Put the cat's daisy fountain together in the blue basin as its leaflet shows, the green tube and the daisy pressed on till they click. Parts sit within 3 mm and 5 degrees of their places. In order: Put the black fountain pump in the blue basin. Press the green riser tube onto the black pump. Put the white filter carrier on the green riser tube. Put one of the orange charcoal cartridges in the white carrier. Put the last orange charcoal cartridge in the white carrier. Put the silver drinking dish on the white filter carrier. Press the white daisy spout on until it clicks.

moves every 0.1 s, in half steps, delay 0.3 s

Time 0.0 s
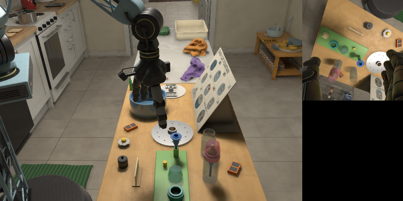C531 R496623446501600500465500594152t500408676i530590678m500590678r470590678e401491465

hold
R492510504500502500500t500503500i500497500m500497500r500497500
R481526507500504500500t500507500i500493500m500493500r500493500
R468546513500506500500t500510500i500490500m500490500r500490500
R457560516500510500500t500511500i500489500m500489500r500489500
R448574521500512500500t500509499i500490499m500490499r500490499
R441584523500514500500t500508499i500490499m500490499r500490499
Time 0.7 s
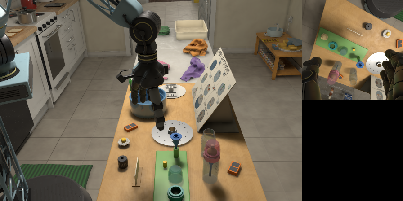C531 R493628447501600500467500594145t500414677i530583679m500583679r470583679e401491466

R435590524500514500500t500506500i500490500m500490500r500490500
R434592525500514500500t500506500i500489500m500489500r500489500
R434590525500514500500t500507500i500488500m500488500r500488500
R435588527500514500500t500508500i500488500m500488500r500488500
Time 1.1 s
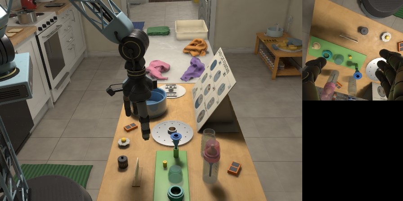C531 R483642451501600500475500597125t500423676i530571678m500571678r470571678e402492466

R441582523500512500500t500509499i500489500m500489500r500489500
R448570521502510501500t500509499i500489500m500489500r500489500
R461554515500508500500t500509500i500488500m500488500r500488500
R470540511499508502500t500510500i500488500m500488500r500488500
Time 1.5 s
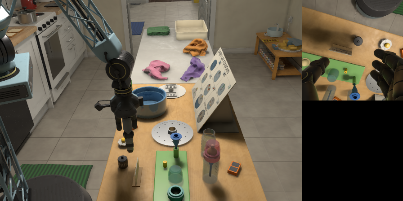C531 R471660456501600500484500599104t500431676i530558678m500558678r470558678e406495466

R482524509t500511500i500489500m500489500r500489500
R492510504t500511500i500495500m500495500r500495500
Rt500510500i500496500m500496500r500496500
Rt500510500
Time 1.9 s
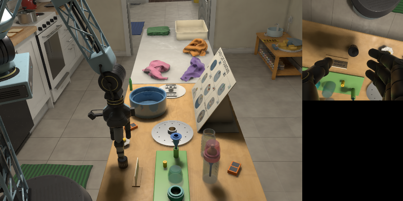C531 R463671459500600500490500600080t500441676i530544678m500544678r470544678e411498467

Rt500511500i500498500m500498500
Rt500505500i500496500m500496500r500496500
Rt500501500i500499500m500499500r500499500
R500504500t500502500
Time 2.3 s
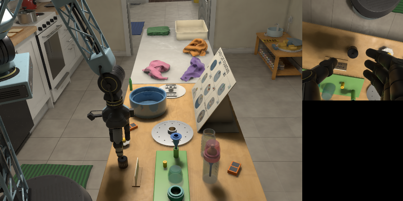C531 R463672459500600500490500600064t500452676i530540678m500540678r470540678e412499467

R502520501t500504500i500499500m500499500r500499500
R503540500t500511498i500495499m500495499r500495499
R504560501t500502500i500501500m500501500r500501500
R503570500
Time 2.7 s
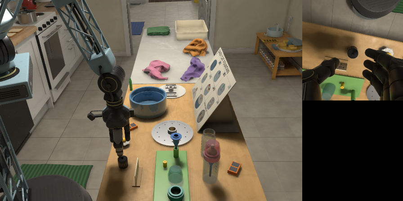C531 R463672459500600500490500600058t500456676i530538678m500538678r470538678e412499467

R499568502
R499556502i500501500m500501500r500501500
R502538501
R500526500
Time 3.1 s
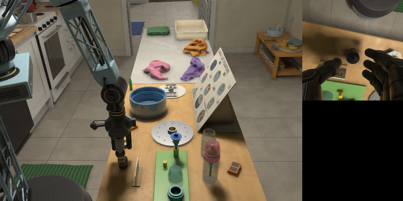C531 R463686459499600500490500600055t500460676i530538678m500538678r470538678e422509465

hold
hold
hold
hold
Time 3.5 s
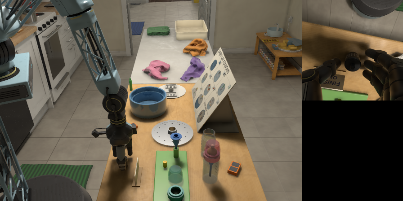C531 R463692459500600500490500600055t500460676i530538678m500538678r470538678e426514465

R500500500t500501500
Rt500504500i500496500m500496500r500496500
Rt500507500i500493500m500493500r500493500
Rt500505500i500490500m500490500r500490500
Rt500505500i500495500m500495500r500495500
Rt500505500i500495500m500495500r500495500
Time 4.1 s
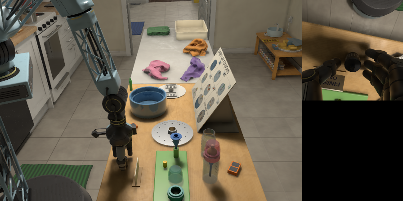C531 R463692459500600500490500600052t500461676i530537678m500537678r470537678e426514465

Rt500501500i500499500m500499500r500499500
Rt500506498i500497499m500496499r500497499
Rt500512496i500494498m500493498r500494498
Rt500516495i500492498m500491498r500492498
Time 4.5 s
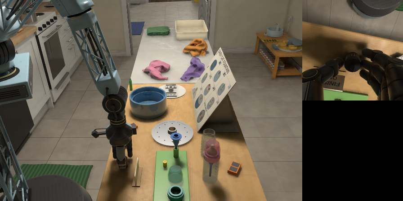C531 R463692459500600500490500600040t500466676i530530678m500530678r470530678e426514465

Rm500491498
R500490500t500511497i500495499m500488497r500495499
R500476500t500508498i500498500m500489497r500498500
R500456506500494500500t500504500i500500501m500489498r500500501
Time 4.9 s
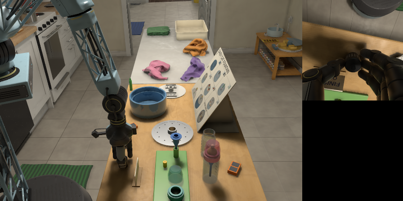C531 R463692459500600500490500600035t500472674i530523676m500530678r470523676e426514465

R504438514500484500500t500501500i500502501m500491498r500502501
R509432539500472500500t500500501i500503501m500492498r500503501
R516436571502460501500t500500501i500503501m500493499r500503501
R519452598502454501500t500500501i500503501m500494499r500503501
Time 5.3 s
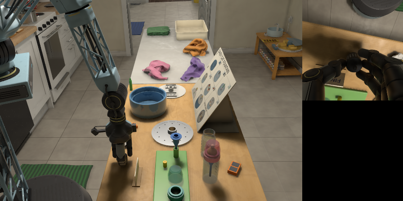C531 R464686460500600500488500599035t500473675i530521676m500531679r470521676e421508466

R525466610500450500500i500503501m500495499r500503501
R524476614500450500500t500501499m500496499e509488557
R524478617502450501500m500497499e512492554
R525480616502452501500t500501499i500501500r500501500e511494549
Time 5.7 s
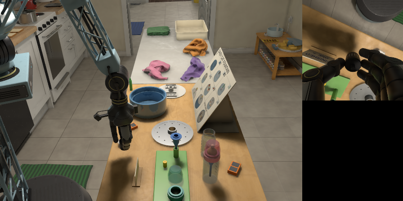C531 R467675474500600500461500592037t500469676i530524677m500529679r470524677e417501474

R525480616503452500500i500501500r500501500
R525480616500452500500
R525480616500452500500
R525480619500450500500t500503499m500497499
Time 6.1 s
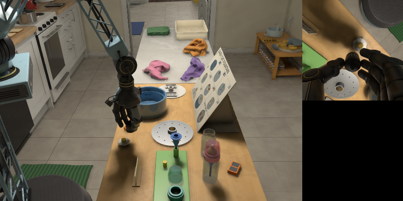C531 R472670497500600500432500574037t500468676i530525678m500529678r470525678e419499485

R524482617503450500500i500499500m500496499r500499500
R525482616503450500500
R524484614503452500500t500503499
R525490616500452500500
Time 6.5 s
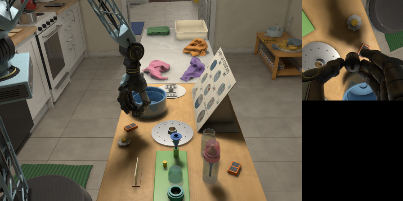C531 R477666521500600499411500546037t500468676i530526678m500529678r470526678e422500493

R525496616500452500500
R523502606501456498500
R520508591503462500500
R514514564501474498500
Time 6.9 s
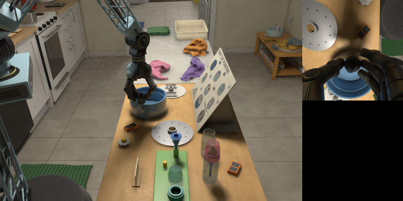C531 R482664544500600500401500514036t500469676i530525678m500529678r470525678e428505500

R509522545500484500500t500502500
R505520522
R501512508
hold
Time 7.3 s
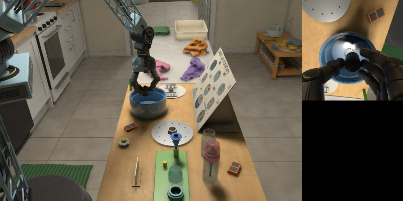C531 R486666561500600500400500490036t500469676i530525678m500529678r470525678e433511506

R498498499501500498500i500501500m500497499r500501500
Rt500502499
hold
R500502500t500501500
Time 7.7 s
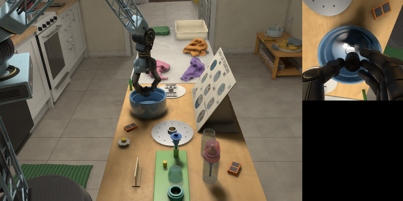C531 R486668563499600500401499489037t500469676i530525678m500529678r470525678e434512507

R502516504t500502500
R505534507497500500500t500504499i500499500m500496499r500499500
R508552509t500505499
R508560512
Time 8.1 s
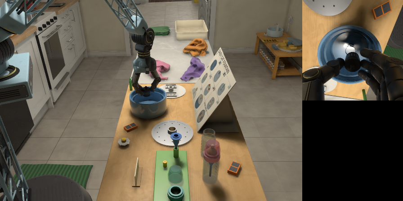C531 R486668563500600500401500489037t500468676i530526678m500529678r470526678e435512507

R505560507t500503499
R502556504
R500546503t500501500i500501500r500501500
R500536500m500497500
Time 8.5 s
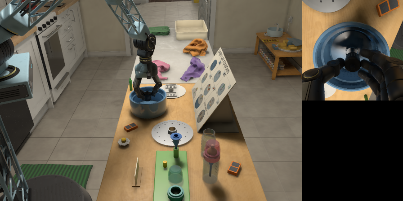C531 R487677564500600499401499489036t500469676i530525678m500529678r470525678e439518511

R498524499t500501500
R500514500
hold
hold
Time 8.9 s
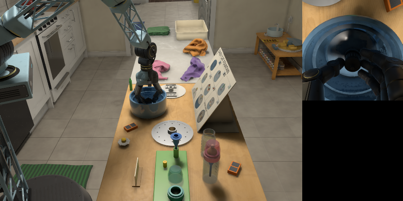C531 R487688565500600499401499489037t500469676i530526678m500529678r470526678e444525514

hold
Rt500501500m500498499
Rt500501500m500499500
R500498500t500499500m500501500
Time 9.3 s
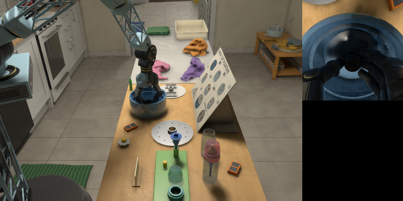C531 R488689565500600499401500489037t500468676i530526678m500529679r470526678e444526515

Ri500501500r500501500
Rt500499500i500502500m500501500r500502500
R498496499t500498500m500501500
R500486500t500496500i500504500m500504500r500504500
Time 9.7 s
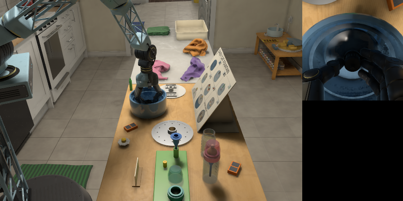C531 R488689565500600499401500489039t500468676i530526678m500530679r470526678e444526515

R500472500t500493500i500508500m500507500r500508500
R500454500i500508500m500506499r500508500
R500442500t500497499
R500432500i500503500m500501499r500503500
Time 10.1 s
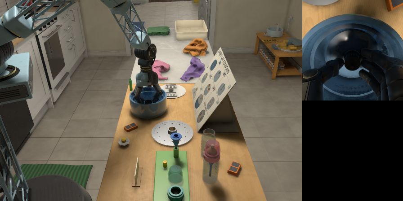C531 R487686565500600499401500489046t500464676i530530678m500533679r470530678e443524514

R501432498
R500440500
R500456500
R500476500
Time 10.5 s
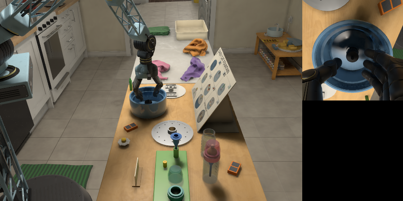C531 R488674565500600499401500489052t500461676i530536678m500537678r470536678e437516510

R500492500
hold
hold
Rt500497501i500505501m500503501r500505501
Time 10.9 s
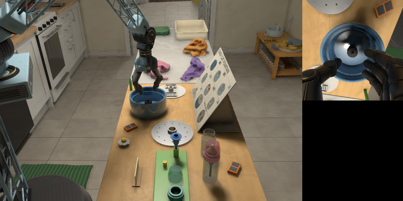C531 R487667565500600499401500489052t500461676i530536678m500537678r470536678e435513509

Rt500488504i500521503m500516504r500521503
Rt500464505i500551500m500535504r500551500
Rt500451501i500568489m500541501r500568488
Rt500458497i500559482m500538496r500559482
Rt500476495i500541478m500524495r500542479
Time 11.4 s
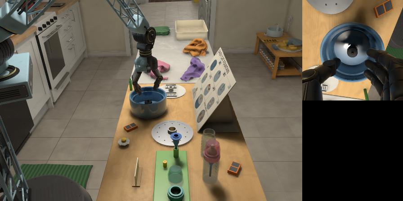C531 R487668565500600499401500489078t500451679i530557682m500552682r470557682e435513509

Rt500487495i500521485
Rr500512491
Rt500496499i500505496
R495500509500504500500t500502499i500503498m500496500
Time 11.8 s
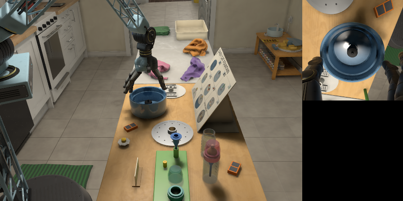C531 R487668565500600499401500489152t500412678i530616664m500588679r470617663e435513509

R487500528500510500500t500507500m500492500
R474500552500516500500t500510500m500490500
R466500571500522500500t500510500m500490500
R458498587500526500500t500510500m500490500
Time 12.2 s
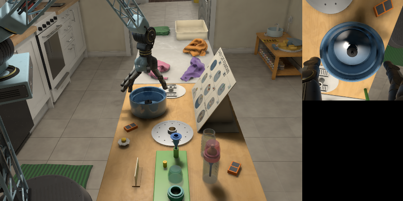C531 R486668567500600499400500492152t500411676i530625657m500586678r470625657e435513511

R452498600500530500500t500508500m500489500
R448500608500534500500t500507500m500489500
R447500609500534500500t500506499m500489500
R446500607500534500500t500507499m500489500
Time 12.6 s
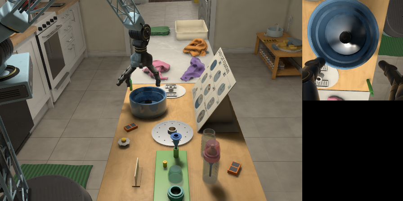C531 R479668584499600499400499509127t500422677i530625657m500573678r470625657e433511524

R448498608501534498500t500507499m500488500
R452500600501530498500t500508500m500488500
R458500587501526498500t500509500m500488500
R467500567500520500500t500509500m500489500
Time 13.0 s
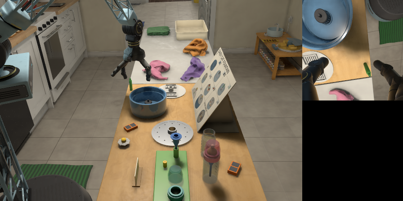C531 R468668605499600500406500533106t500430676i530625657m500560678r470625657e428511541

R477498549500516500500t500509500m500488500
R484500531500510500500t500509500m500488500
Rt500510500m500488500
R497500503t500510500m500488500
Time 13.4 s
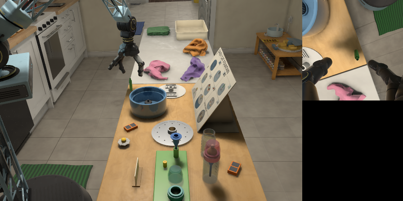C531 R461668620500600500412500548084t500439676i530625657m500546678r470625657e424512553

Rt500510500m500495500
Rt500510500m500495500
Rt500511500m500497500
Rt500512500
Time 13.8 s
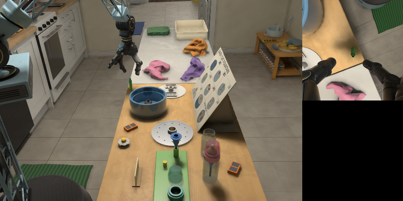C531 R460668622500600500413500549062t500448676i530625657m500534678r470625657e424513554

Rt500512500m500498500
Rt500501499m500496499
Rt500506498i500496503m500488497r500498502
R500502500t500502500i500500499m500501500r500499500
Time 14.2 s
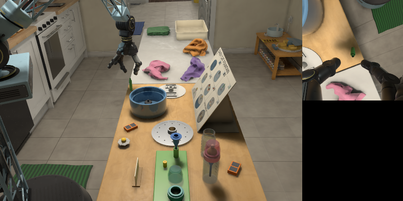C531 R460668622500600500413500549047t500460676i530625657m500530678r470625657e424513554

R500514500t500504501i500501499m500503501
R497530500t500503501r500501499
R497548500t500504499i500500501m500494498r500502498
R499556502t500502500i500500501m500501500r500505496
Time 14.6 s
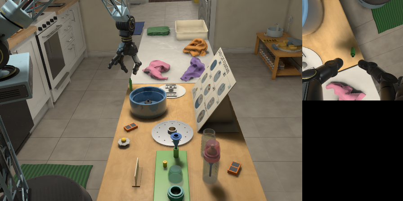C531 R460669622500600500413500549038t500465676i530623658m500527678r470621660e424513555

R500552500r500505496
R498544499
R498530499i500501499r500503497
R498520499r500501499
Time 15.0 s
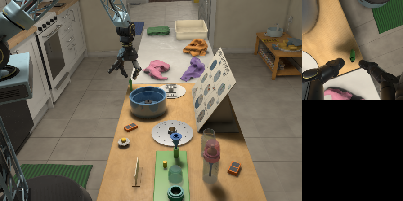C531 R460678622499600500413500549035t500468676i530625657m500526677r470621660e426518557

R500508500
R500502500
R500500500
hold
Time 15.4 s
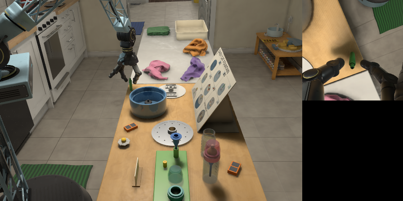C531 R459683622500600500413500549038t500468676i530623659m500529678r470625657e428522560

hold
Rt500504500m500496500
Rt500508500m500493500
Rt500511500m500490500
Rt500512500m500489500
Rt500505500m500496500
Rt500506498i500500499m500491497r500497502
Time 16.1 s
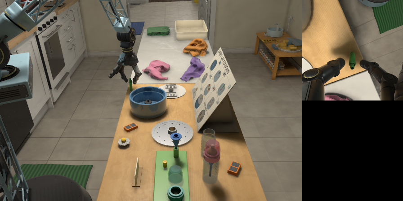C531 R459684622500600500413500549029t500472676i530623659m500525678r470625657e428522560

Rt500513495i500497502m500480492r500494506
Rt500520491i500494505m500470485r500493506
R500490500t500520491i500493505m500471486r500492506
R500476500i500495504r500492506
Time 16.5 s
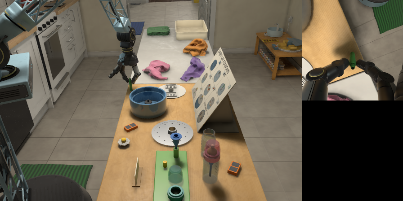C531 R459684622500600500413500549014t500480676i530621660m500517677r470623658e428522560

R504458493t500519492i500496503r500492506
R510444482i500499501r500492505
R521436460i500499501r500492505
R532434438r500492505
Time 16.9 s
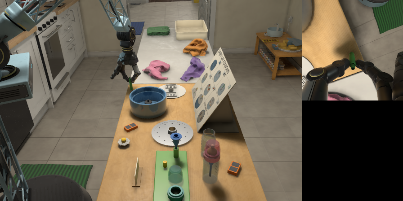C531 R459681622500600500413500549010t500482675i530610669m500516677r470614665e427519559

R539440417r500492505
R544446408r500492505
R545452407
R548454407
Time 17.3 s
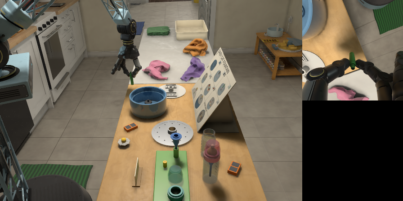C531 R464668613500600500413500549010t500482675i530608671m500516677r470605671e425510547

R547464404
R548476400
R548490400
R551496399
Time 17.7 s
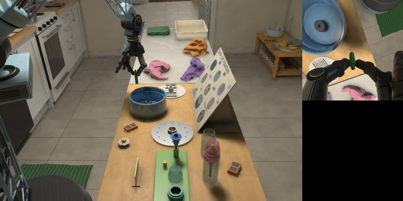C531 R473658595500600500413500549010t500482675i530607671m500516677r470598675e424504531

R545506410
R538518425
R524530450
R512534473
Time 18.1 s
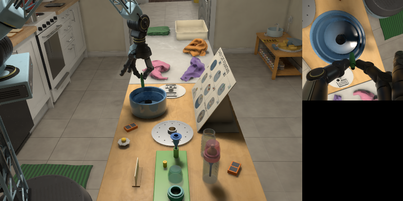C531 R482656577500600500413500549010t500482675i530607671m500516677r470598676e426503521

R503528490
hold
hold
hold
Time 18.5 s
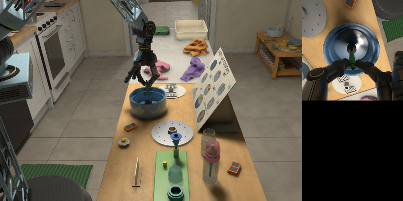C531 R487662565500600500413500549010t500482675i530607671m500516677r470598676e430507515

R500500500
R500502500502500501500
R501510498502500504500e510510495
R503520497505500507500e518520491
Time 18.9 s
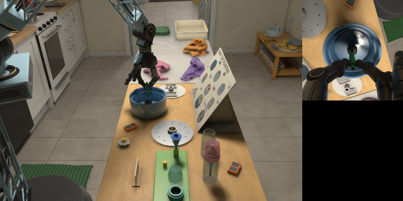C531 R487663565500600500413500549010t500482675i530607671m500516677r470598676e430507515

R501528498503500505500e519522493
R500530497e517520499
R499524502
R499520502
